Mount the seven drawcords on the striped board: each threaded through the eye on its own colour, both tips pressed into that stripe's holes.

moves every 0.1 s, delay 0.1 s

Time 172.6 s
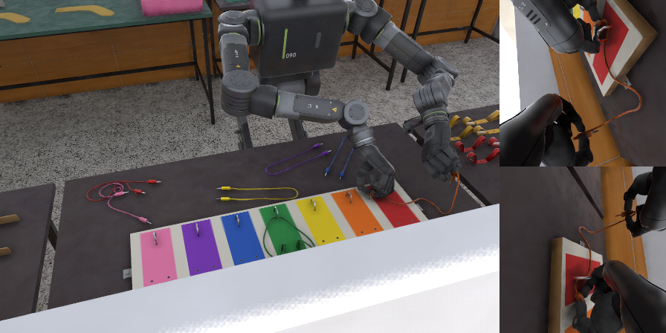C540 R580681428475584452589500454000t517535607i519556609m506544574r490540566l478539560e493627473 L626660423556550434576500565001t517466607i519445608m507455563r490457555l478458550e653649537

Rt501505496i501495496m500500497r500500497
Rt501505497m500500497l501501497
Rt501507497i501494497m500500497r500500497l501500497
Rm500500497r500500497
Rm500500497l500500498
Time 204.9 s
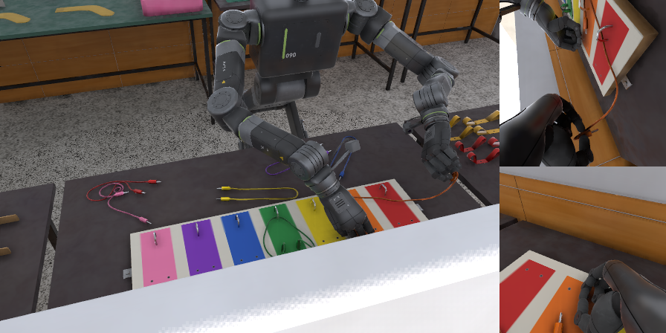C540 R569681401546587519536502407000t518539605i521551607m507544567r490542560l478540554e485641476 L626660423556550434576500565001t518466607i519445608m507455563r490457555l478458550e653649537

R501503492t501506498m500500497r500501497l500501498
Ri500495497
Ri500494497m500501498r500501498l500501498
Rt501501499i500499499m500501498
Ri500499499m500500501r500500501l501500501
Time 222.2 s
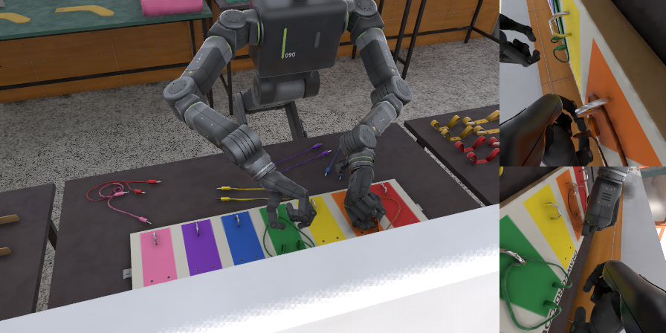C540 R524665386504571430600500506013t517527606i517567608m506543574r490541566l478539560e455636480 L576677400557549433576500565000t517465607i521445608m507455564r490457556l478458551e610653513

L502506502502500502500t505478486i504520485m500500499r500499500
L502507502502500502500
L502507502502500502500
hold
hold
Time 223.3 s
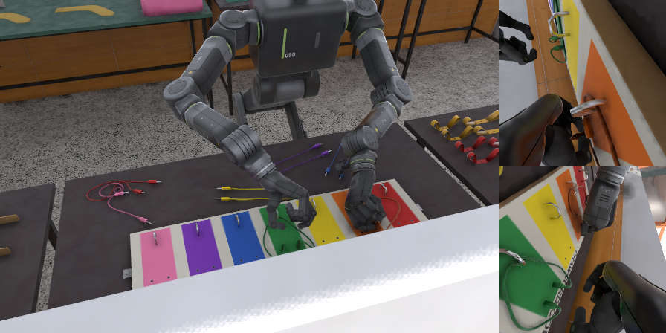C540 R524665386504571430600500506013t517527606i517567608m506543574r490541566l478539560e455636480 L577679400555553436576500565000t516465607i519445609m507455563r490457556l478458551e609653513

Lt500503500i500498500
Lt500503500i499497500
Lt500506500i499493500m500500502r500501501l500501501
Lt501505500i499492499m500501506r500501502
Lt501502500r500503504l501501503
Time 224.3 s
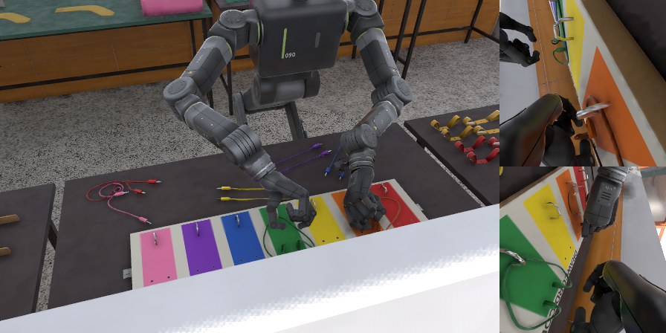C540 R524665386504571430600500506013t517527606i517567608m506543574r490541566l478539560e455636480 L575677402555553435576500565011t517471607i517435608m506457573r490460564l478460558e610653513

R501498502 L499459514m500500501r500500502
R505498504502503498500 L519466512502503502500l501500501
R509499506505506495500 L539482511505505503500t500501500
R513499508508510492500 L553494509506506504500
R515499509509512490500e502498498 L556498508506507504500i500499500
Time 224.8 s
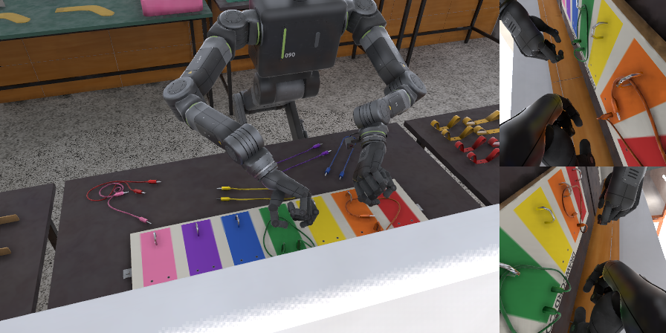C540 R526666388504574433600496501013t517527606i517567608m506543574r490541566l478539560e455636480 L583664408550557435579500561011t517472607i517434608m506457574r490460566l479461560e620650514

R515498509509513490500 L555501508506507504500
R515498509510513490500 L554501508506507504500t500501500
R515499509511513489500 L554502508506507504500
R515499509510513489500 L551501507506507504500
R514499509510513490500 L543500506505505503500
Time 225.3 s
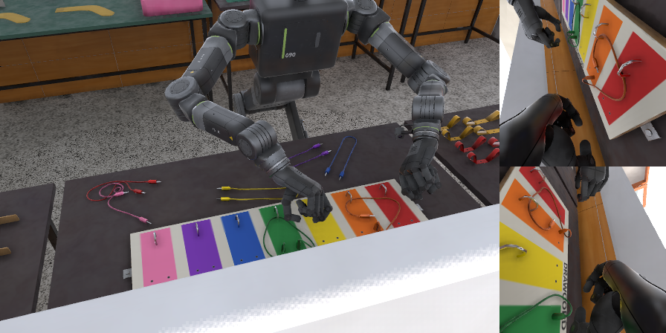C540 R534666393504585448594479473013t517527606i517567608m506543574r490541566l478539560e457636480 L612665412536568436587500549013t517473607i517433608m506457574r490459566l479461560e642645525

R514499509510513490500 L532500505504504503500
R513500508510513489500 L517500504
R513500508510514489500 L507499502
R513499508511514489500
R513499508511513490500
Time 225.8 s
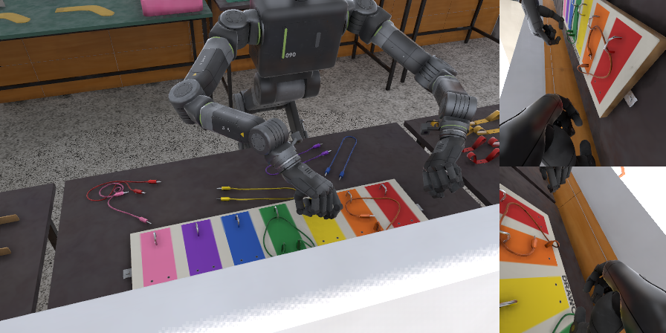C540 R540667396509592461582471451013t517527606i517567608m506543574r490541566l478539560e458637480 L620666413532571437589501546013t517473607i517433608m506457574r490459566l479461560e646643527

R512499509510513490500
R512499509510513490500
R512499508510513489500
R513500508510513489500
R513500508510513489500
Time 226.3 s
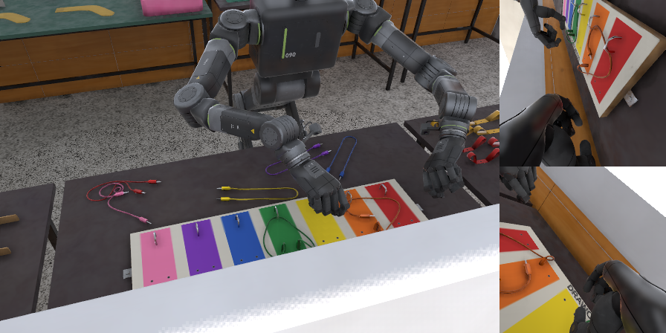C540 R547667401520595477560469427013t517527606i517567608m506543574r490541566l478539560e462641479 L620666413532571437589501546013t517473607i517433608m506457574r490459566l479461560e646643527

R513500508510513490500
R513499508510513490500e509504498
R513499509511513490500
R513499509510513490500
R513500509510513489500
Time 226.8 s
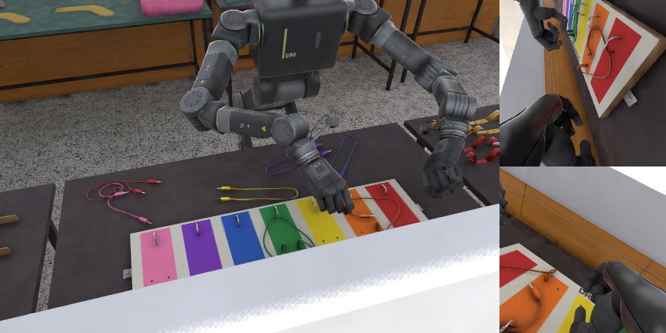C540 R554667405533594488537476410013t517527606i517567608m506543574r490541566l478539560e466644479 L620666413532571437589501546013t517473607i517433608m506457574r490459566l479461560e646643527

R513501509510513489500
R514499509510513489500
R515500510510513490500
R515500510511513490500
R515502510511513490500
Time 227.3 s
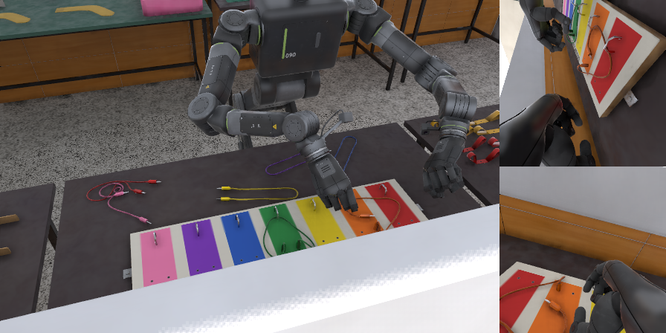C540 R561668410547588495514487402013t517527606i517567608m506543574r490541566l478539560e471648480 L620666413532571437589501546013t517473607i517433608m506457574r490459566l479461560e646643527

R514505509509512491500
R511513507507509493500
R506518505504505496500
R502514503502503498500
hold
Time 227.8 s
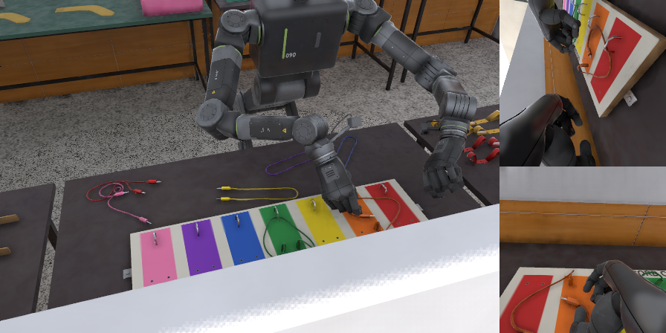C540 R567673413556583498497499400013t517527606i517567608m506543574r490541566l478539560e476654481 L620666413532571437589501546013t517473607i517433608m506457574r490459566l479461560e646643527

R500499501
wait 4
R499499500 L499500501
hold
hold
hold
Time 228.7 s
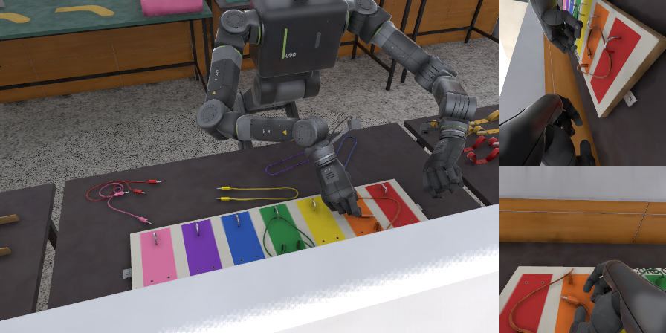C540 R567674413556583498497500400013t517527606i517567608m506543574r490541566l478539560e476654482 L620666413532571437589501546013t517473607i517433608m506457574r490459566l479461560e646643527

R505503497500499500500t501502500i500498500
R511508494500498500500i500498499m500500499l500500499
R513512494500498500500i500498500m500501500l501500500
R509512496500498500500t500501500
R504512499t500503499i501497499m500500499r500500498l500500499e505501500 L499498501
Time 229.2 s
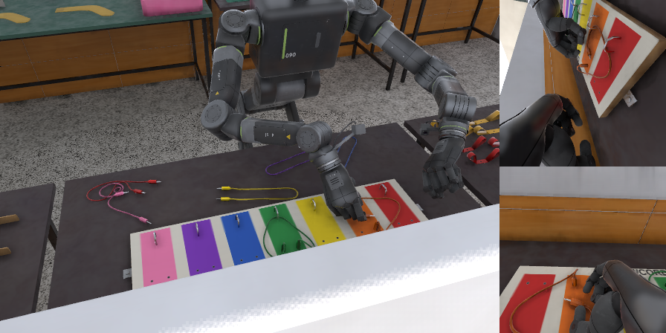C540 R570677411556583499499500400011t518528606i518566607m506543573r490541566l479539559e480655481 L620666413532571437589501546013t517473607i517433608m506457574r490459566l479461560e645643527

R501511500t500499500i500499500m500500501r500499500l500501500e501501501
R499507501t500502499i500497499m500500499r500500499l500500499
Rt500500501i500500501m500500501r500500501l500500501
Rt500501500i500499500
Rt500501501i500498501
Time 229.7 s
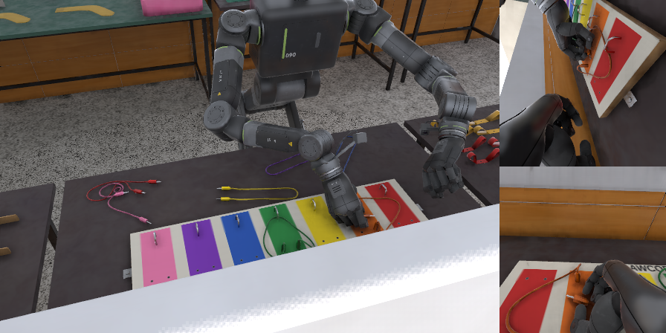C540 R572682410557583500500500400008t518530606i518564608m506543574r490540566l479539559e481655482 L620666413532571437589501546013t517473607i517433608m506457574r490459566l479461560e645643527

Rt500504500i500495500
Rt500504500
Rt500504500i501495500
Ri501495500
Rt500502500i501495500
Rt500498499i500499499
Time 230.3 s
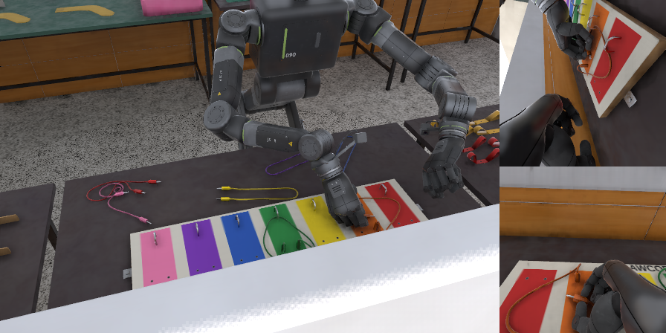C540 R571682410556583500500500400001t518535607i519558608m506543574r490540566l478539560e481655482 L620666413532571437589501546013t517473607i517433608m506457574r490459566l479461560e645643527

Rt500501498i500498498m500500499r500500499l500500499
Rt500504497i500496497m500500497r500500497l501500497
Rt501505498
Ri501496498m500500497r500500497
Ri501496499m500500497r500500497l501500497
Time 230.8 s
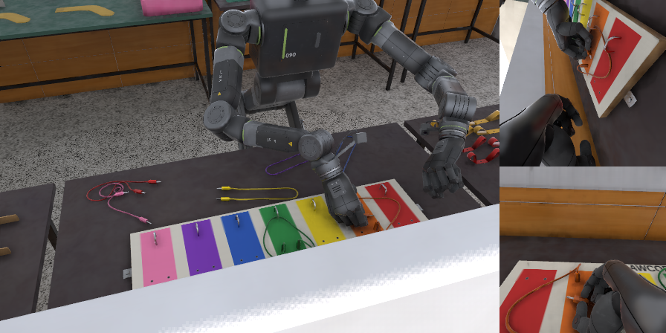C540 R571682410556583500500500400000t518535605i519556607m506543571r490540563l479539557e481655482 L620666413532571437589501546013t517473607i517433608m506457574r490459566l479461560e645643527

Rt500502500i500498500m500500497
Rm500500497r500500497l500500498
Rm500500497r499501498l500501499
Rt500503499i501497499m500501498
hold
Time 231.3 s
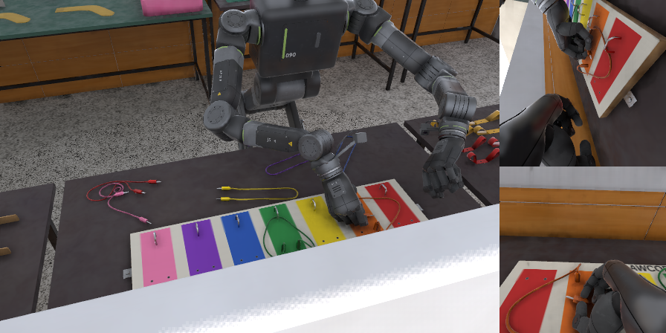C540 R571682410557583500500500400000t518535606i519556608m506544567r490540560l479539554e481655482 L620666413532571437589501546013t517473607i517433608m506457574r490459566l479461560e645643527

hold
R500498501
R500497500
R500496500
R500495500500501499500
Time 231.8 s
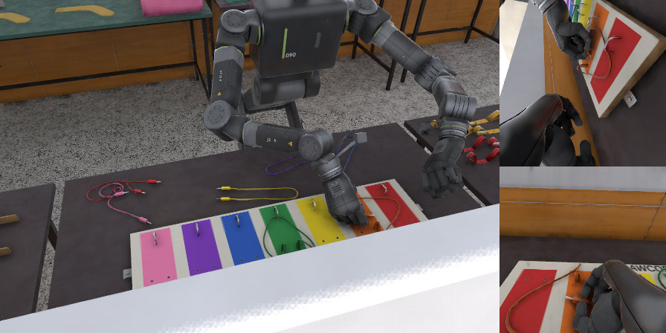C540 R572681410556583500500500400000t518535606i519556608m506544566r490541559l479540554e481655482 L620666413532571437589501546013t517473607i517433608m506457574r490459566l479461560e645643527

R499492501500500500500
R499487501500499501500
R497481500500497505500
R495478499500493509500
R493477498498490513500
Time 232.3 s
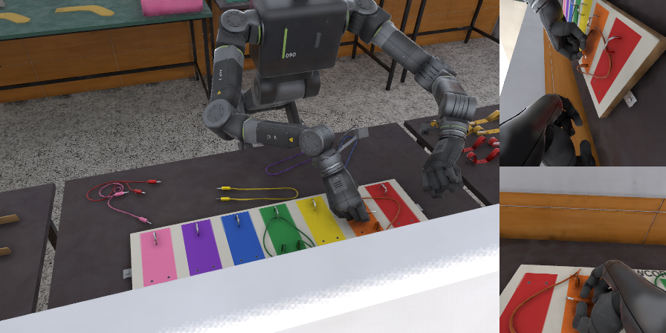C540 R571677410555584501501500400000t518535606i519556608m506544566r490541559l479540554e481653481 L620666413532571437589501546013t517473607i517433608m506457574r490459566l479461560e645643527

R492481497497487514500
R493484496496485513500
R493486495495484512500
R494488496494484512500
R494490496494484511500
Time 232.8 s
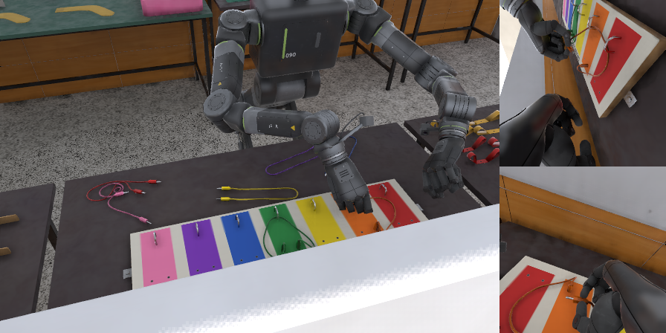C540 R567669408534594505524497403000t518535606i519556608m506544566r490541559l479540554e482642476 L620666413532571437589501546013t517473607i517433608m506457574r490459566l479461560e645643527

R494491496495484511500
R494491496495484511500
R495491496494484511500
R495491496493484510500
R495490496493483510500
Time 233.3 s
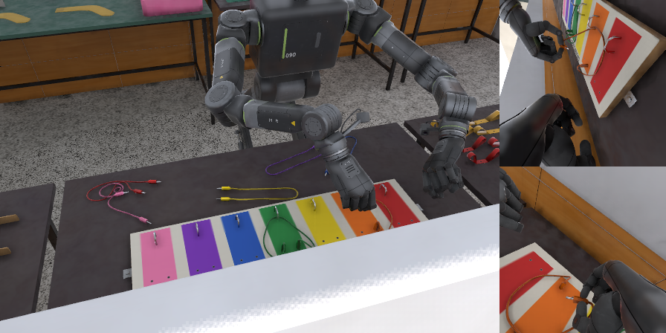C540 R564665405514599503550495414000t518535606i519556608m506544566r490541559l479540554e484636474 L620666413532571437589501546013t517473607i517433608m506457574r490459566l479461560e645643527

R495491496492483510500
R495491495492484510500
R496492495491484509500
R496492495491484508500
R497492496490484507500
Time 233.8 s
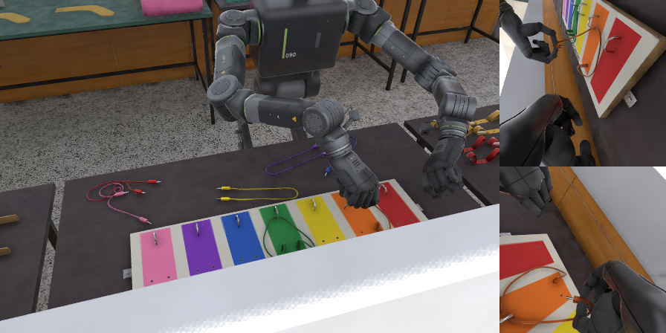C540 R561661402498600490574495432000t518535606i519556608m506544566r490541559l479540554e486631473 L620666413532571437589501546013t517473607i517433608m506457574r490459566l479461560e645643527

R496492496490484507500
R497492496489483507500e498494499
R497493495489483506500e497494499
R498493495489484505500
R498493495489484504500
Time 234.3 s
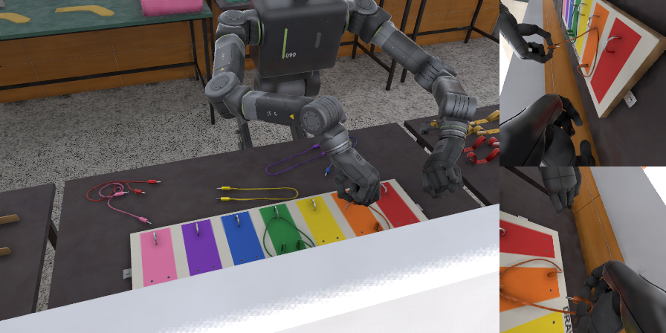C540 R559658399492595471590495458000t518535606i519556608m506544566r490541559l479540554e485628473 L620666413532571437589501546013t517473607i517433608m506457574r490459566l479461560e646643527

R499493496488484504500
R499495496488484504500
R499496496488484503500
R498497497488483503500
R498499498488483503500
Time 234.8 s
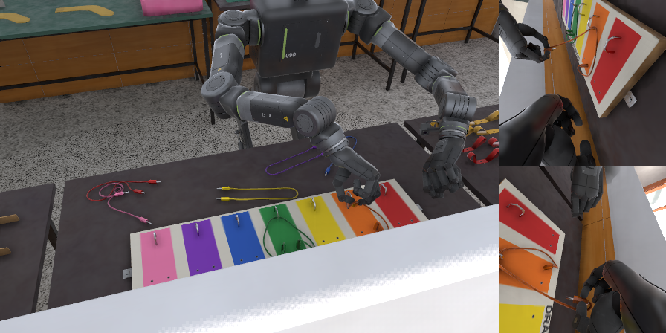C540 R559655395497587451599495485000t518535606i519556608m506544566r490541559l479540554e482629473 L620666413532571437589501546013t517473607i517433608m506457574r490459566l479461560e646643527

R499501499489483502500
R499504500489483500500
R499508502489483499500
R499513504489483498500
R499515505489482498500
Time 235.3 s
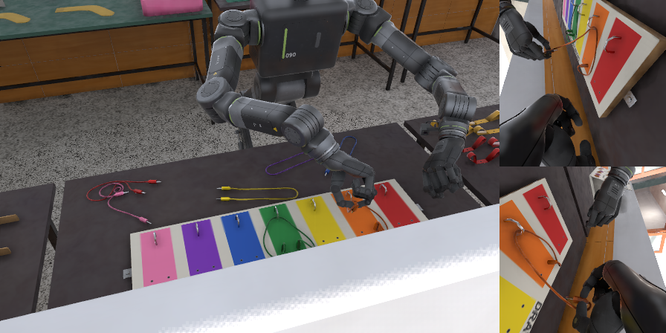C540 R560657394514574434598497519000t518535606i519556608m506544566r490541559l479540554e478636474 L620666413532571437589501546013t517473607i517433608m506457574r490459566l479461560e645643527

R499517505490482497500
R500518506490482497500
R502518506490483497500
R507517506491485497500
R514516504493488498500
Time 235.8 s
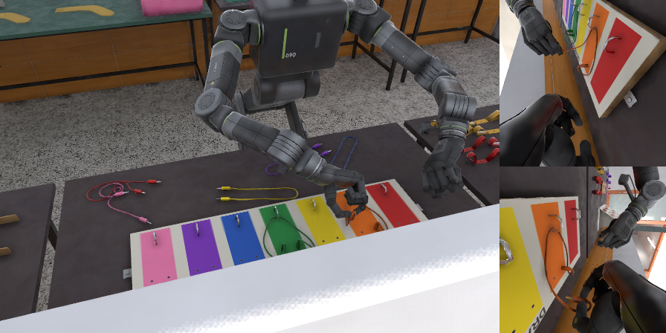C540 R561665396536562431589498545000t518535606i519556608m506544566r490541559l479540554e477644477 L620666413532571437589501546013t517473607i517433608m506457574r490459566l479461560e645643527

R518515504496493499500
R518515503498497500500
R512512502
R506506501
hold
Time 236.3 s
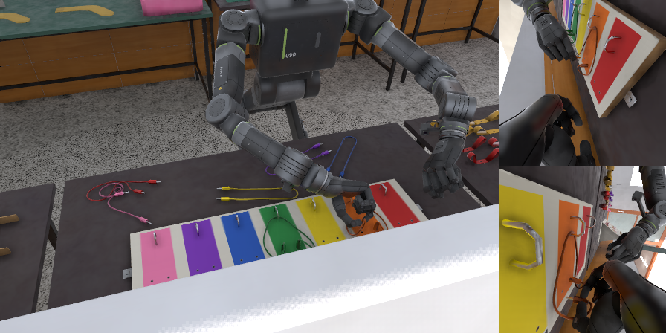C540 R568673397546557432583499555000t518535606i519556608m506544566r490541559l479540554e484648478 L620666413532571437589501546013t517473607i517433608m506457574r490459566l479461560e645643527

hold
hold
R500500503502500498500
R500501504503500495500
R500502504503499496500
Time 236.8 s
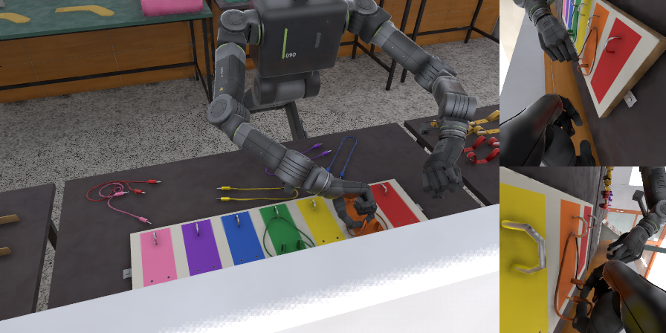C540 R569674397546557432583497555000t518535606i519556608m506544566r490541559l479540554e485648478 L620666413532571437589501546013t517473607i517433608m506457574r490459566l479461560e645643527

R500503502
R500503501500500499500
R500504501
hold
hold
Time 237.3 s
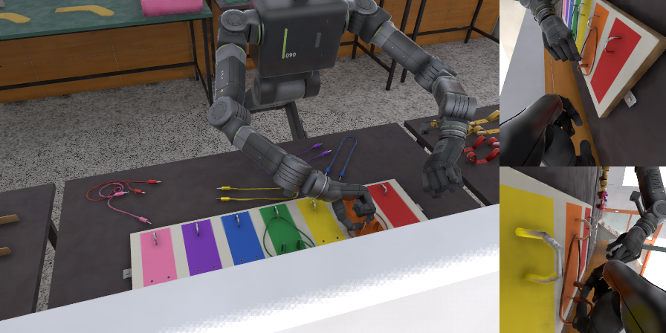C540 R569676398549557433583493555000t517535606i519556608m506544566r490541559l479540554e485650479 L620666413532571437589501546013t517473607i517433608m506457574r490459566l479461560e645643527

hold
hold
R499502501501500501500t500504498i500495497m500500501r500501500
R499505501502500501500t501507497i501492496
R498506501502500501500t502511495i502489494m500500499r500501499l500501499
R498506501502500501500t502514493i503487492m500500498r500501498l500501498
